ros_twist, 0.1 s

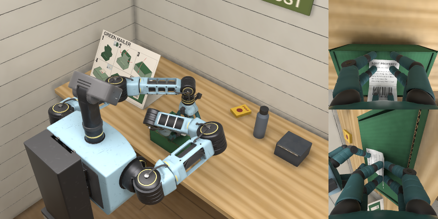R 485 25 112, 64 1 -77, -77 -2 -64, 0, tips 19 -6 130, 19 6 130, -19 5 131, -19 -8 130. L 580 28 98, 8 0 -100, 2 -100 0, 27, tips 19 22 131, 19 -22 131, -19 -22 130, -19 22 130. Base. Camera -445 -794 1290, 55 53 -65, 69 -73 0

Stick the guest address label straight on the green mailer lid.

right_twist: {linear: {x: 0.000, y: 0.000, z: 0.000}, angular: {x: 0.00, y: 0.00, z: 0.00}}
right_gripper: {position: 0.000}
right_thumb: {thumb_x: 0.000, thumb_y: -0.021, thumb_z: 0.007}
right_index: {index_x: 0.000, index_y: 0.038, index_z: 0.014}
right_middle: {middle_x: 0.000, middle_y: 0.036, middle_z: 0.019}
right_ring: {ring_x: 0.000, ring_y: -0.039, ring_z: 0.018}
left_twist: {linear: {x: 0.000, y: 0.000, z: 0.000}, angular: {x: 0.00, y: 0.00, z: 0.00}}
left_gripper: {position: 0.027}
left_thumb: {thumb_x: 0.000, thumb_y: 0.000, thumb_z: 0.000}
left_index: {index_x: 0.000, index_y: 0.000, index_z: 0.000}
left_middle: {middle_x: 0.000, middle_y: 0.000, middle_z: 0.000}
left_ring: {ring_x: 0.000, ring_y: 0.001, ring_z: 0.012}
cmd_vel: {linear: {x: 0.000, y: 0.000}, angular: {z: 0.00}}
